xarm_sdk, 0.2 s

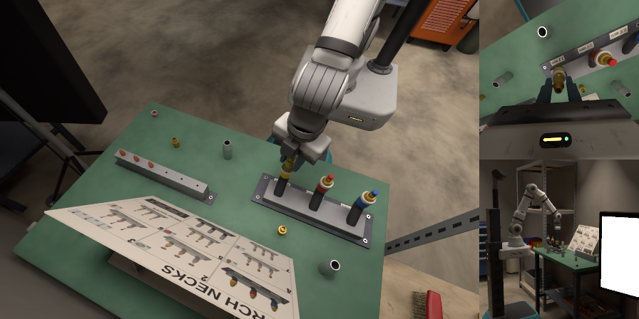R 482 -45 150, -1 0 -100, 36 93 0, 28. Base. Camera 795 -57 609, -50 -19 -84, -38 93 1
arm.set_servo_cartesian([481.7, -45.2, 150.0, -179.9, -0.3, 159.0])
arm.set_gripper_position(213)
base.move(0.0, 0.0, 0.0)

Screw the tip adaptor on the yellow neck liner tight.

arm.set_servo_cartesian([481.8, -45.2, 149.8, -179.9, -0.3, 159.0])
arm.set_gripper_position(0)
